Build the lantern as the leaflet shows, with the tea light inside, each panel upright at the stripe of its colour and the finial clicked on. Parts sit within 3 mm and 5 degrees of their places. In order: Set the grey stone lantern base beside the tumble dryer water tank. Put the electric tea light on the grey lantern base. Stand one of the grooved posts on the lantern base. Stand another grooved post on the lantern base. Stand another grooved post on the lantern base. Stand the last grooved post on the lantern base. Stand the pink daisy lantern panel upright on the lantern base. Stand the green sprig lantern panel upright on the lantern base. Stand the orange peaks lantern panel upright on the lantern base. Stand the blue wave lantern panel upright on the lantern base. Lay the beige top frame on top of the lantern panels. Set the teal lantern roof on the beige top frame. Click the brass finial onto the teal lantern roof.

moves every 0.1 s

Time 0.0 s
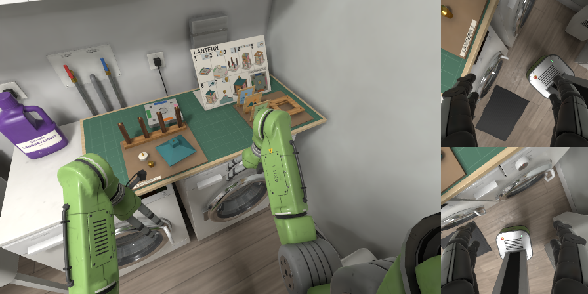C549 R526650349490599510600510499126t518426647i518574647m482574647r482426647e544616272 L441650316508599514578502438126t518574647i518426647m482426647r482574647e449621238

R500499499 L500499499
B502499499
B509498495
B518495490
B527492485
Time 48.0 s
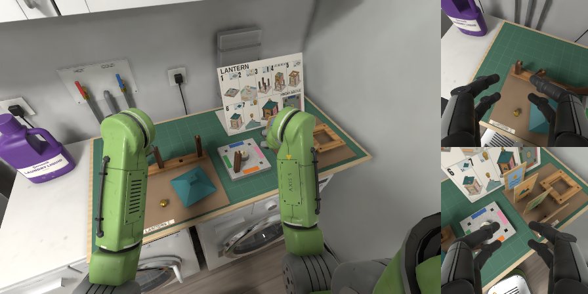C549 R547631368512582556598500480048t518468646i518532647m482532647r482468647e546622269 L432622346462582543575499566049t518533646i518467646m482467647r482533646e452612254

R449502504500485501500 L448500488500494500500
R449502504500484500500 L447501488500494500500
R449502504500484500500 L447500488500493501500
R449502504500485501500 L447500487500493501500
R449502504500485501500 L448501487500494501500
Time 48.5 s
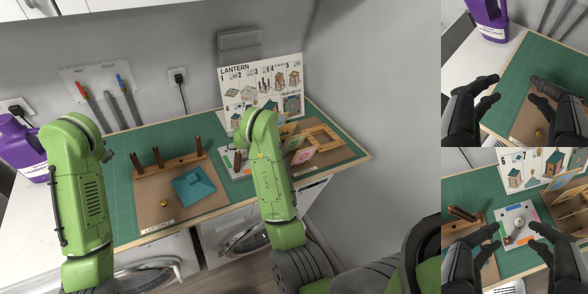C549 R519633371496582557600499508048t518468646i518532647m482532647r482468647e541621273 L404622340458582539567499574049t518533646i518467646m482467647r482533646e445613254

R449502504500484501500 L448501488500494501500
R450503504501485501500 L448500488500494501500
R451503505501486501500 L449501488500494501500
R456505506500488501500 L454502489500495501500
R464506507500492501500 L461504490
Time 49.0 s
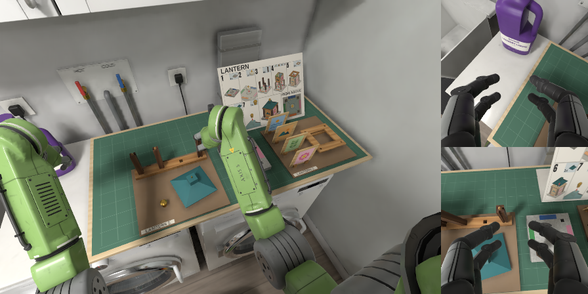C549 R492635374482582554594499533048t518468646i518532647m482532647r482468647e533620279 L376624334454582534559500581049t518533646i518467646m482467647r482533646e437613256

R476507507 L471506492
R487508506501499501500 L482508494500499500500
R495507504 L491506497
R499504503 L497504498
R501502501 L500502498
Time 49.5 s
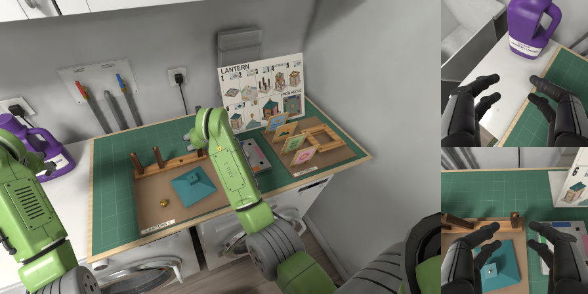C549 R484639377480582554593500536048t518468646i518532647m482532647r482468647e530620282 L367627332454582533558500581049t518533646i518467646m482467647r482533646e434614257

hold
hold
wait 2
L502499500
R503500500 L503499500
L503499499
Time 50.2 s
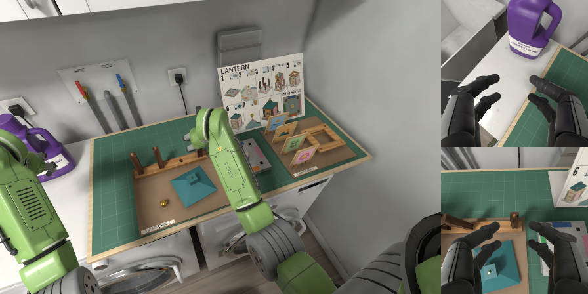C549 R484639378479582554593500536048t518468646i518532647m482532647r482468647e530620282 L367628332454582533558500581049t518533646i518467646m482467647r482533646e434615257

L502499499
hold
hold
R500504501t500501500i500498500m500498500r500502500
R498510505t500505500i500495500m500495500r500505500
R497515509i500495500m500495500
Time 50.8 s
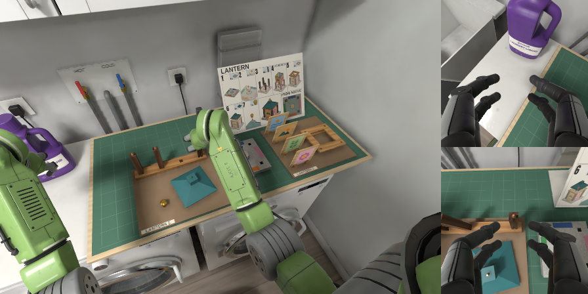C549 R484642379480582554593500536045t518470646i518530647m482530647r482469647e530621283 L367628332454582533558500581049t518533646i518467646m482467647r482533646e434615257

R496517511500500500500t500505500i500494500m500494500r500505500
R497516509t500502500i500496499m500496499r500504499
R498511506t500509498i500486496m500486496r500513497
R499506503t500501499i500497499m500497499r500502499
R500503501t500506498i500491498m500491498r500509498
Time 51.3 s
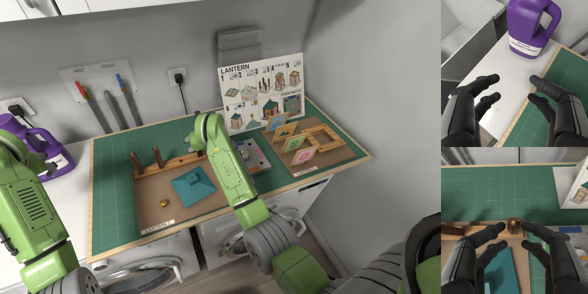C549 R482649383480582553593500536024t518478645i518519645m482519645r482480645e529622285 L367628332454582533558500581049t518533646i518467646m482467647r482533646e434615256

Rt500497501i500506502m500506502r500495502
hold
hold
hold
Rt500502500i500497500m500497500r500503500
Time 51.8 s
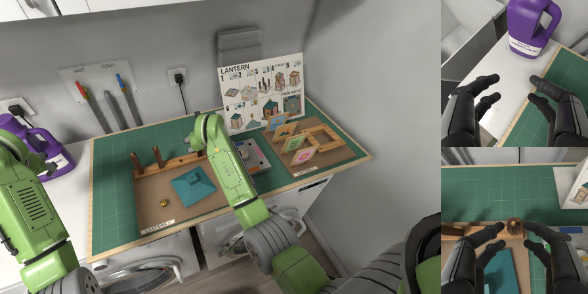C549 R482649384480582553593500536032t518476646i518524646m482524646r482476647e529622285 L367628332454582533558500581049t518533646i518467646m482467647r482533646e434615256

Rt500507500i500491500m500491500r500509500
Rt500511500i500488500m500488500r500512500
Rt500508501i500493500m500493500r500504500
Rt500505499i500491497m500491497r500510497
Rt500513493i500478489m500481490r500520490
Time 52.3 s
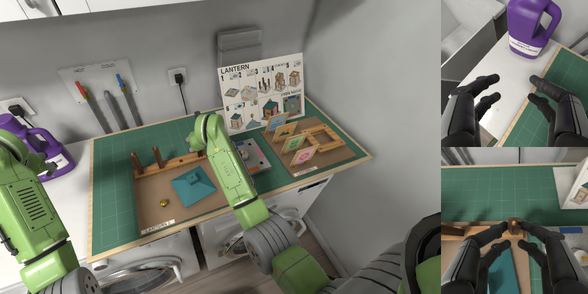C549 R482649384480582554593500536016t518484647i518516647m482511645r482488645e529622285 L367628332454582533558500581049t518533646i518467646m482467647r482533646e434615256

Rt500521488i500468482m500472484r500530483
Rt500520490i500471485m500480489r500521488
Rt500521490i500470484m500480489r500520488
Ri500469483m500479488r500521488
Rt500521489r500521487
R501498499
R501493499
R501486500500501500500
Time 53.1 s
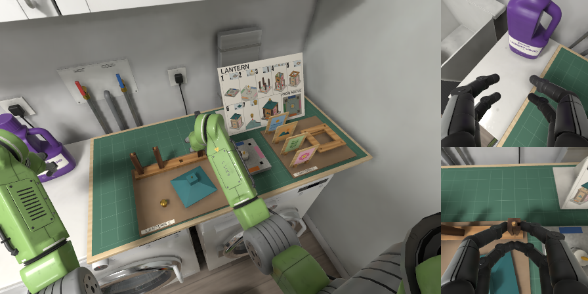C549 R482648383480582553593500536013t518485645i518514646m482505642r482495642e529622285 L367628332454582533558500581049t518533646i518467646m482467647r482533646e434615256

R504479500500503500500
R506476501500506500500
R511479503500511500500
R514484505500515500500
R517490507500518500500
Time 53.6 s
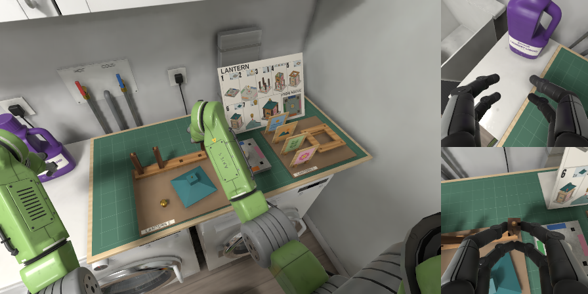C549 R486638385488582556598500521013t518485645i518514646m482505642r482495642e527618288 L367628332454582533558500581049t518533646i518467646m482467647r482533646e434615256

R518492507500519500500
R519494507500519500500
R520496507500519499500
R520498507500519499500
R520498507500520500500
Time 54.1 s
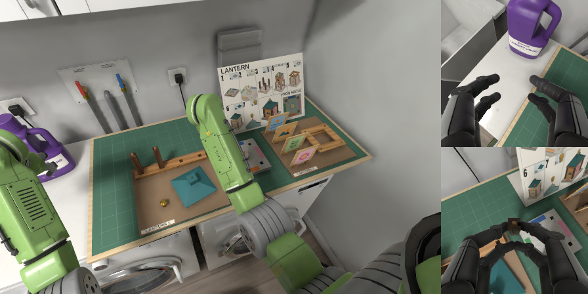C549 R496636389508582556599500486013t518485645i518514646m482505642r482495642e525614291 L367628332454582533558500581049t518533646i518467646m482467647r482533646e434615256

R520499508501520500500
R519499508501519500500
R519500508500519500500
R520500507500519500500
R520500507500519499500
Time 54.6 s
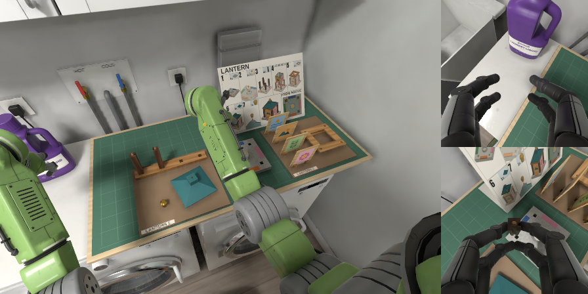C549 R507636394527582550588500452013t518485645i518514646m482505642r482495642e523610297 L367628332454582533558500581049t518533646i518467646m482467647r482533646e434615256

R520500508500519499500
R519500508500519500500
R520501507500519500500
R520501508500519500500
R520502508500519500500
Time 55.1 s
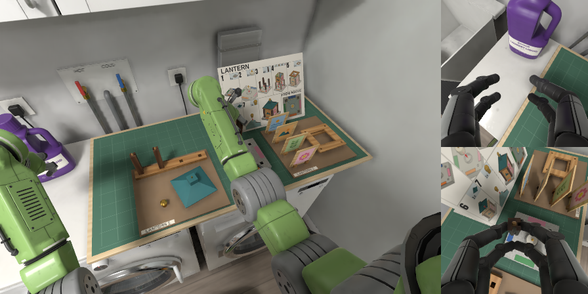C549 R518637398544582537565499424013t518485645i518514646m482505642r482495642e522604307 L367628332454582533558500581049t518533646i518467646m482467647r482533646e434615256

R519502508501519500500
R519503507501518500500
R519505507500516500500
R517507506500512500500
R512509503500507500500
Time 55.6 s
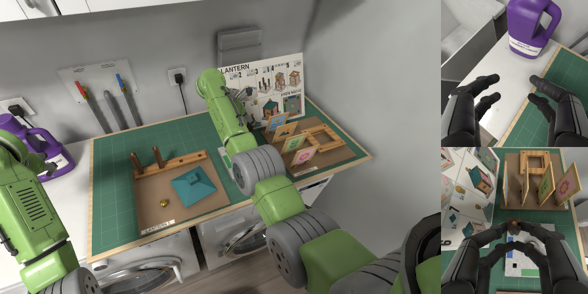C549 R528640402553582522539499408013t518485645i518514646m482505642r482495642e522596316 L367628332454582533558500581049t518533646i518467646m482467647r482533646e434615256

R507511501500503500500
R503508500
R502504499
R501502498501500501500
R501502498
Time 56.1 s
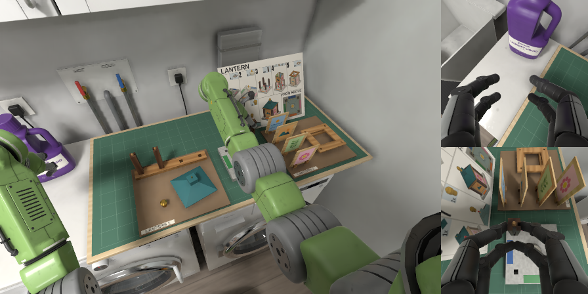C549 R530644403554582520536500407013t518485645i518514646m482505642r482495642e523597317 L367628332454582533558500581049t518533646i518467646m482467647r482533646e434615256

R501502499
hold
hold
hold
R501501498
R501503497499499500500
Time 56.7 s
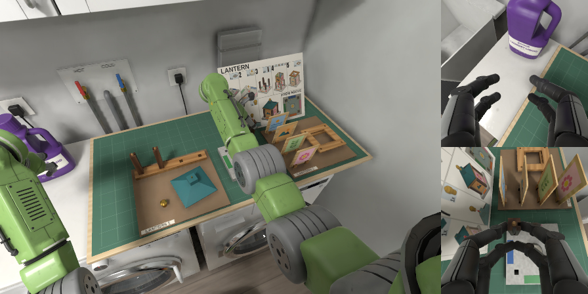C549 R530645403553582521536500407013t518485645i518514646m482505642r482495642e523598317 L367628332454582533558500581049t518533646i518467646m482467647r482533646e434615256

R502504497499498500500
R502504498
R501504498
R501504498500500500500
R501505498
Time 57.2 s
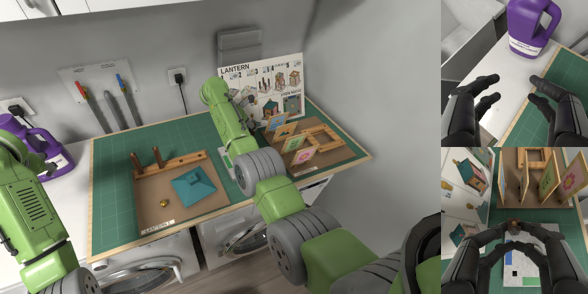C549 R530647402553582521538499407013t518485645i518514646m482505642r482495642e523599317 L367628332454582533558500581049t518533646i518467646m482467647r482533646e434615256

R501505499
R501504499
R501504499
R501503499
hold
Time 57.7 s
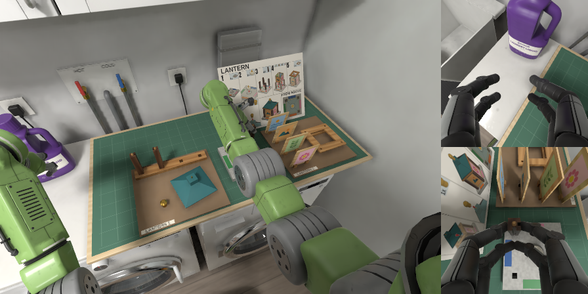C549 R530650403553582521538499407013t518485645i518514646m482505642r482495642e523600317 L367628332454582533558500581049t518533646i518467646m482467647r482533646e434615256

R501500498
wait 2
R501499499t500511496i500483493m500489495r500511495
Rt500500501i500499500m500499500r500501500
R501498499t500499500i500501500m500501500r500499500
R501497498t500499500i500501500m500501500r500499500
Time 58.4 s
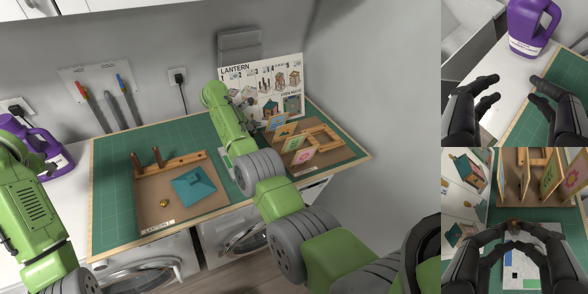C549 R530650403553582521538499407017t518483646i518516646m482506643r482493643e523600317 L367628332454582533558500581049t518533646i518467646m482467647r482533646e434615256

R501493498t500499499i500501499m500502499r500499499
R501486498t500498499i500502499r500498499
R499478498500498500500t500490500i500509500m500513502r500487502
R495473495500496500500t500485501i500515501m500521504r500479504
R488472491500492500500t500489501m500520504r500480504
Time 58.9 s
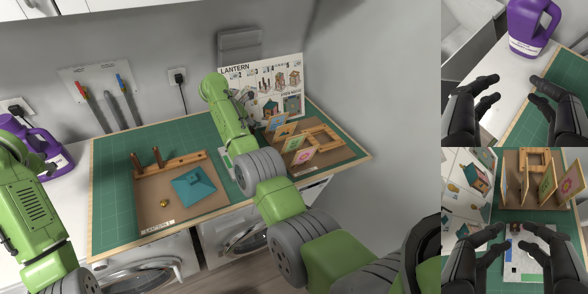C549 R528642402553582522541499409035t518474646i518524646m482517644r482482645e523598315 L367628332454582533558500581049t518533646i518467646m482467647r482533646e434615256

R480474487500488500500m500514502r500487502
R475481484500485500500i500503500
R472486482500483500500t500499500r500497500
R472490481500482499500m500502500
R471493482500482500500
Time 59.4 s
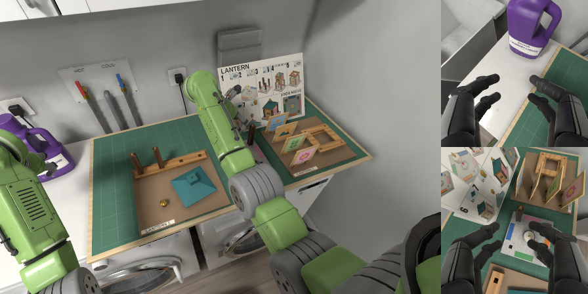C549 R515632394544582537565499424048t518468646i518532647m482531646r482469647e520602305 L367628332454582533558500582049t518533646i518467646m482467647r482533646e434615256

R470496482499482500500r500499500
R471497482499482500500
R471499482500483500500
R470500481500482500500
R470500481500482500500
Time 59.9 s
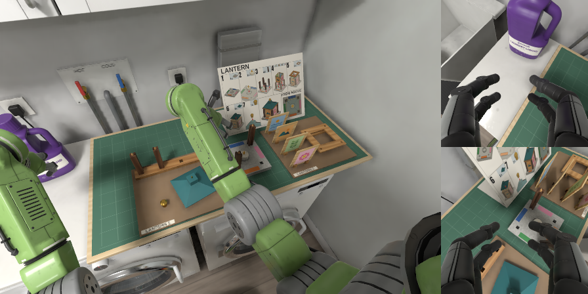C549 R497631385530582549586499450048t518468646i518532647m482532646r482468647e519607294 L367628332454582533558500582049t518533646i518467646m482467647r482533646e434615256

R470501481500482501500
R471502482500482501500
R471502482500482501500
R470502482500482500500
R471502483500482500500
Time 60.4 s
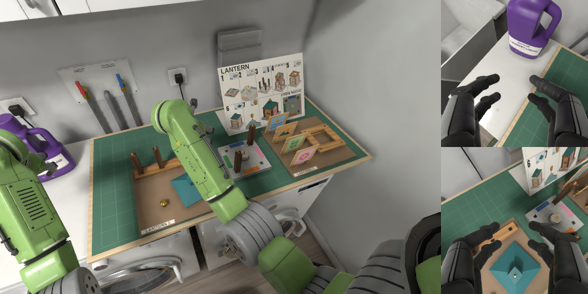C549 R480632376511582556598499481048t518468646i518532647m482532646r482468647e518612286 L367628332454582533558500582049t518533646i518467646m482467647r482533646e434615256

R471502482500482501500
R471501482500482501500
R471502482500481501500
R470502483500481501500
R470503483500482500500
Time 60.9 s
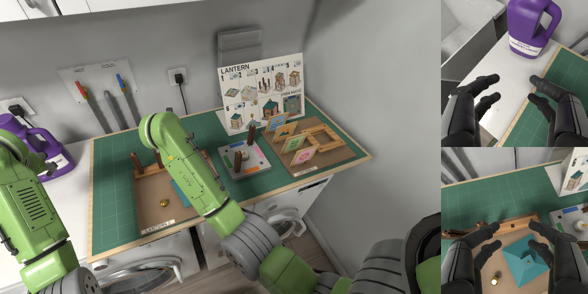C549 R463633367491582557599500515048t518468646i518532647m482532646r482468647e517615281 L367628332454582533558500581049t518533646i518467646m482467647r482533646e434615257

R470504484500483500500
R472506487500487501500
R475507490500491501500
R483509495500495501500
R490508500
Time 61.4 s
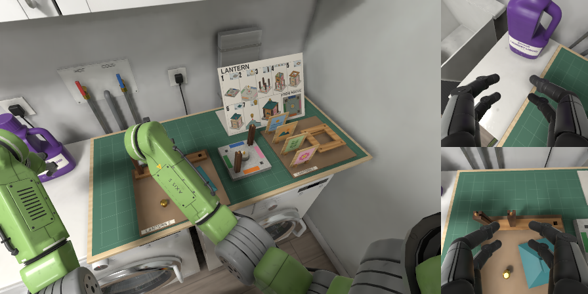C549 R448637362480582554593500536048t518468646i518532647m482532646r482468647e514616280 L367628332454582533558500582049t518533646i518467646m482467647r482533646e434615257

R497506502
R500503501
hold
hold
hold
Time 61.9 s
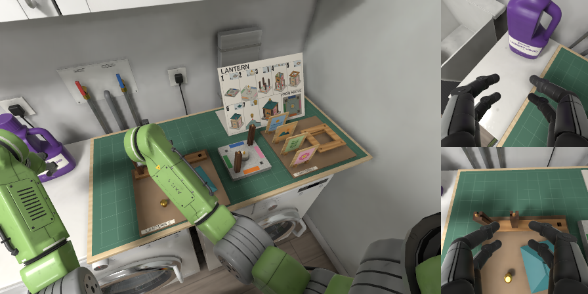C549 R447639362479582554593500536048t518468646i518532647m482532646r482468647e514616281 L367628332454582533558500581049t518533646i518467646m482467647r482533646e434615256

R500504503t500503500i500497500m500498500r500503500
R499509507t500505500i500495500m500495500r500505500
R498515511
R497518512t500505500i500495500m500495500r500505500
R497516510t500501500i500499500m500499500r500502500
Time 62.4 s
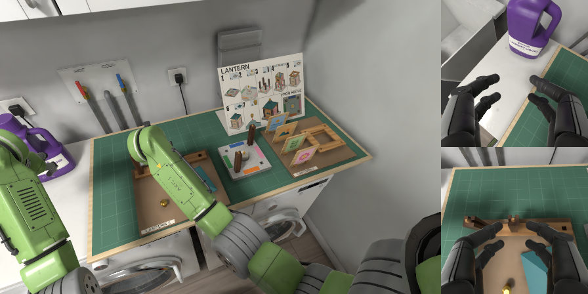C549 R446646368480582554593500536037t518474646i518526647m482527646r482474647e512617283 L367628332454582533558500581049t518533646i518467646m482467647r482533646e434615256

R498512507500499500500t500506499i500491498m500492498r500509498
R499506504t500501500i500498500m500498500r500501500
R500503501t500504499i500494499m500495499r500505499
R501500500t500499501i500502501m500502501r500498501
hold
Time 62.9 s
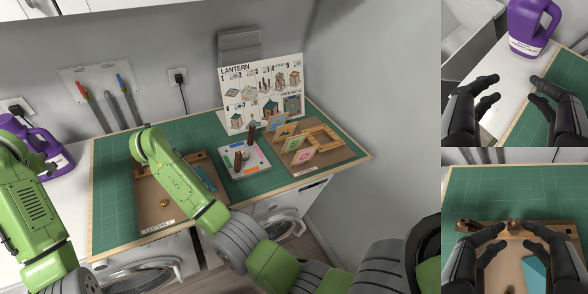C549 R445649369479582553593500537030t518477646i518522646m482523646r482478646e512617284 L367628332454582533558500581049t518533646i518467646m482467647r482533646e434615256

hold
hold
Rt500506499i500494500m500495500r500505500
Rt500512499i500489500m500489500r500511500
Rt500512500i500489500m500489500r500511500
Rt500502500i500496499m500496499r500504499
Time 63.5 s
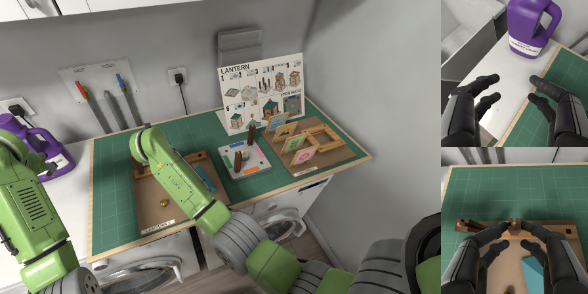C549 R445649369479582553593500537017t518485647i518517647m482516646r482485647e512617284 L367628332454582533558500581049t518533646i518467646m482467647r482533646e434615256

Rt500508496i500485493m500488494r500513494
Rt500517491i500473486m500478488r500523487
Rt500522489i500470484m500474486r500526485
Rt500522488i500469483r500520488
Rt500524488i500467482m500479488r500521488
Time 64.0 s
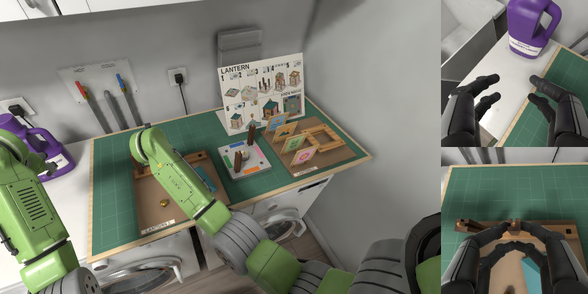C549 R445649369479582553593500537013t518486646i518515646m482506641r482495641e512617284 L367628332454582533558500581049t518533646i518467646m482467647r482533646e434615256

hold
hold
R501493499
R502487499
R504482500
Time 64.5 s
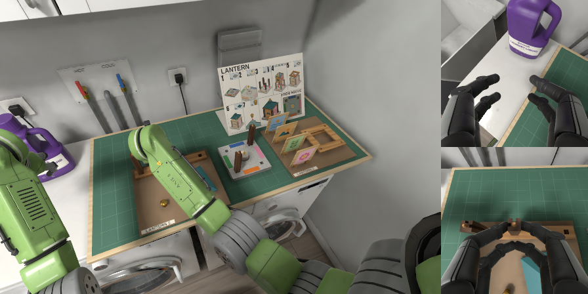C549 R445646369479582553593500537013t518486645i518515646m482506641r482496642e512616284 L367628332454582533558500581049t518533646i518467646m482467647r482533646e434615256

R509482502
R518484505
R528487508
R540490511
R548492513
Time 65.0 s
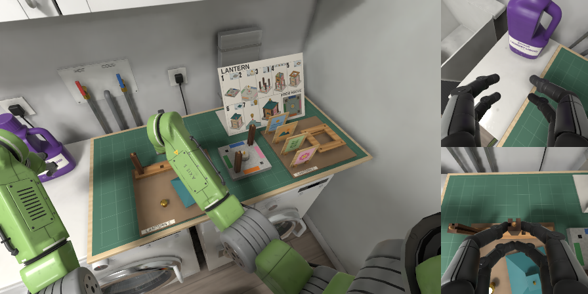C549 R459639374479582553593500537013t518486645i518515646m482506641r482496642e517616285 L367628332454582533558500581049t518533646i518467646m482467647r482533646e435615256

R551494514
R552495514
R551496512
R552495510
R553495507
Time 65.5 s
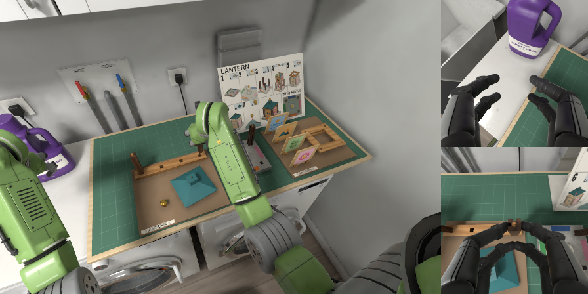C549 R486636380479582553593500537013t518486645i518515646m482506641r482496642e529618285 L367628332454582533558500581049t518533646i518467646m482467647r482533646e434615256

R554495505
R554495502
R554495498e520499492 Le500501501
R553495496
R553495493
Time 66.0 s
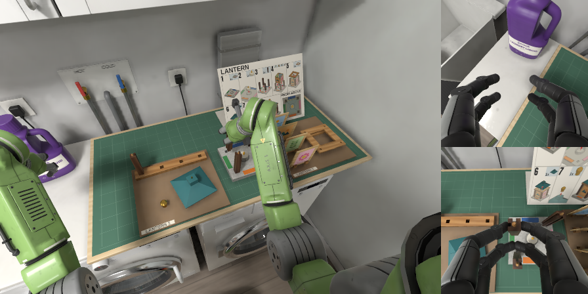C549 R514635380479582553593500537013t518486645i518515646m482506641r482496642e541620281 L367628332454582533558500581049t518533646i518467646m482467647r482533646e434615256

R553497491
R552498490
R550502490 L501499499
R545508491
R536513493
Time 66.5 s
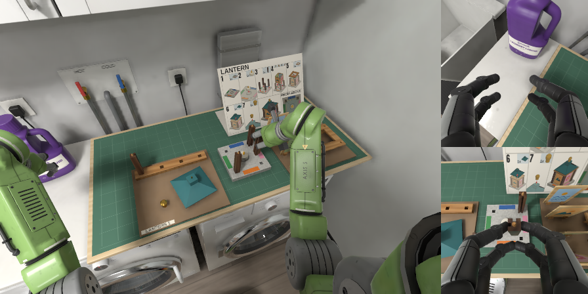C549 R540636376479582553593500537013t518486645i518515646m482506641r482496642e549622275 L367628332454582533558500581049t518533646i518467646m482467647r482533646e434615257

R525517495
R513517496
R505514498500501500500
R501509499
R500505499
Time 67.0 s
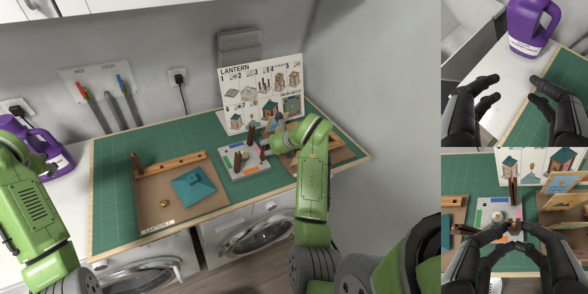C549 R545643375479582553593500536013t518486645i518515646m482506641r482496642e550625272 L367628332454582533558500581049t518533646i518467646m482467647r482533646e434615257

R500503499
R500503499
hold
R500501499
hold
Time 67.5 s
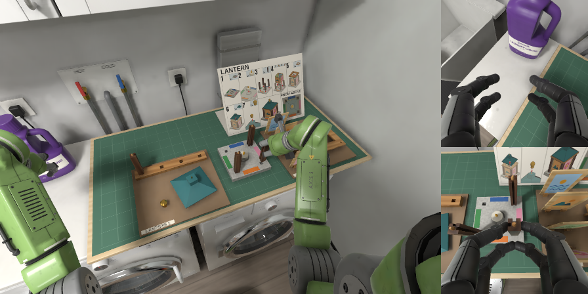C549 R545645375479582553593500536013t518486645i518515646m482506641r482496642e550625272 L367628332454582533558500581049t518533646i518467646m482467647r482533646e434615257

hold
hold
R500500498500500499500
R500502498
R499504498500500499500
R499505499
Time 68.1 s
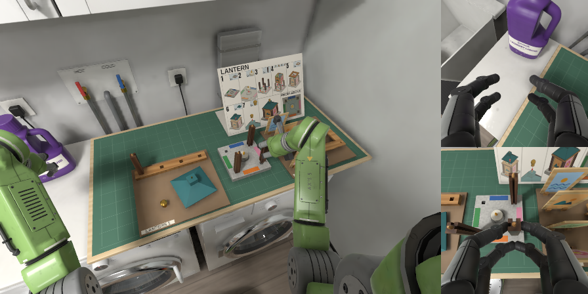C549 R545646375480582553593499536013t518486645i518515646m482506641r482496642e550625271 L367628332454582533558500581049t518533646i518467646m482467647r482533646e434615257

R500505499
R501504499500499500500
R501504499
R500505499
R500505499
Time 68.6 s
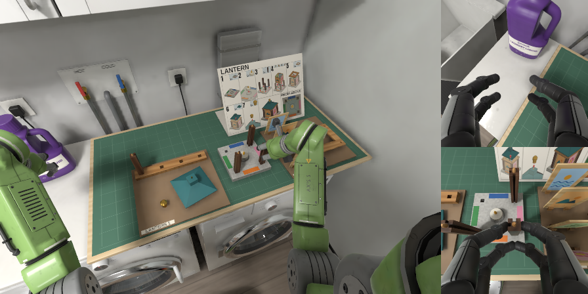C549 R545649375480582553593499537013t518486645i518515646m482506641r482496642e550626270 L367628332454582533558500581049t518533646i518467646m482467647r482533646e434615257

R501505499
R501503499
R500501499
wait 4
Rt500518492i500474488m500484492r500516491
R501498499t500506498i500491497m500494498r500506498
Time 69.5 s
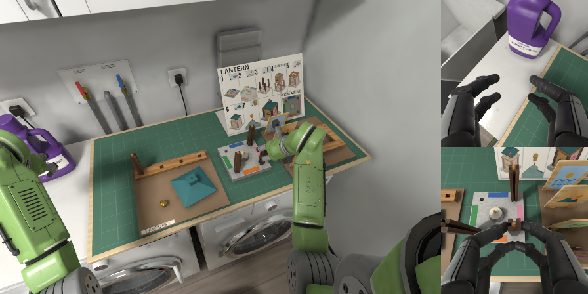C549 R545651375480582553593499537014t518486646i518515646m482506642r482495642e550627270 L367628332454582533558500581049t518533646i518467646m482467647r482533646e434615257

Rt500499500i500501500m500501500r500499500
R500497499t500499500r500499500
R500492499t500499499i500501499m500501499r500499499
R500486499t500498500i500501500m500502500r500498500
R498477498t500494500i500505500m500507501r500492501
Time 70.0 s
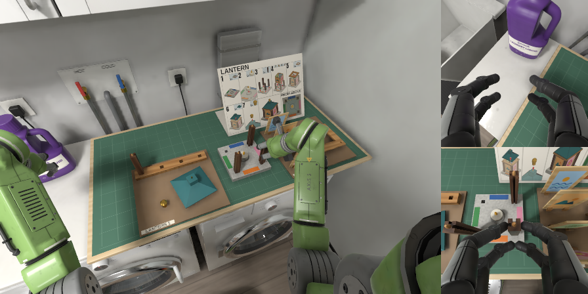C549 R545646375480582553593499537020t518483646i518518646m482509642r482492642e550626271 L367628332454582533558500581049t518533646i518467646m482467647r482533646e434615257

R494470497t500487500i500512500m500516503r500483503
R486467496t500487501i500513501m500519504r500479504
R476467495m500516503r500483503
R464471492m500510502
R455477490i500502500r500495501
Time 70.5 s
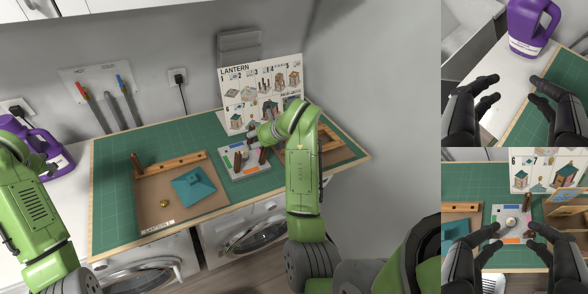C549 R532630372480582553593499537046t518469647i518531647m482530646r482470646e547621274 L367628332453582533558500582049t518533646i518467646m482467647r482533646e434615257

R450485489t500499500
R448491489m500502500
R448495489r500499500
R448498489500500501500
R449501489
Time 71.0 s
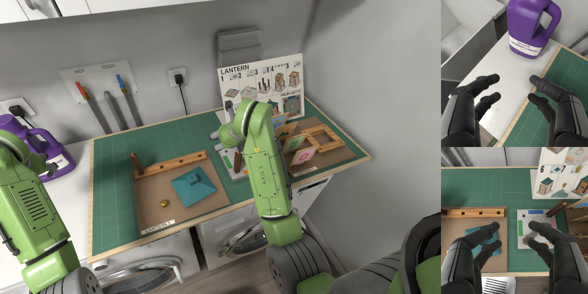C549 R504627367481582553593499536048t518468647i518532647m482532646r482468647e539619274 L367628332454582533558500582049t518533646i518467646m482467647r482533646e434615257

R449502489
R448504489
R448505489
R449505489
R449506489
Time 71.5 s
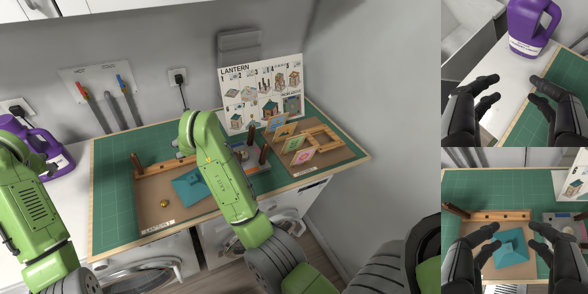C549 R476630361481583553593499536048t518468647i518532647m482532646r482468647e529618276 L367628332454582533558500582049t518533646i518467646m482467647r482533646e434615257

R449506489
R449505489
R449505488
R450506489
R450507490
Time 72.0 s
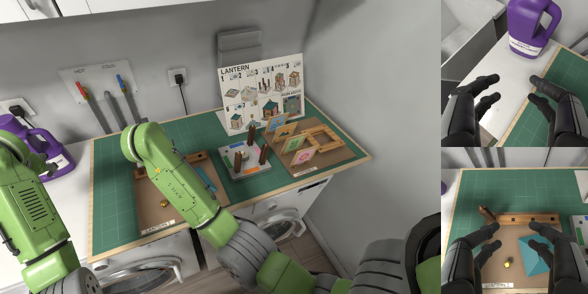C549 R448633356481583553593498536048t518468647i518532647m482532646r482468647e515616278 L367628332454582533558500582049t518533646i518467646m482467647r482533646e434615257

R452507491501500502500
R459508494
R468509497
R480509500
R490509503
